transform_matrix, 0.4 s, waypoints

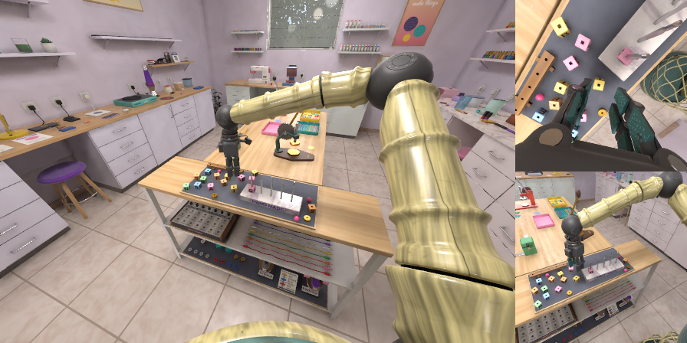R 764 -44 141, -1 0 -100, -99 15 1, 40. Base. Head -12 36. Camera 136 -18 578, 79 -17 -59, -21 -98 0
matrix: -0.149 -0.989 -0.013 0.764 -0.989 0.149 -0.004 -0.044 0.006 0.012 -1.000 0.141; gripper: 0.040
base: 0.000 0.000 0.000
head: -0.209 0.627

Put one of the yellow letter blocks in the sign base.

matrix: -0.077 -0.997 -0.005 0.768 -0.997 0.077 -0.005 -0.037 0.005 0.005 -1.000 0.054
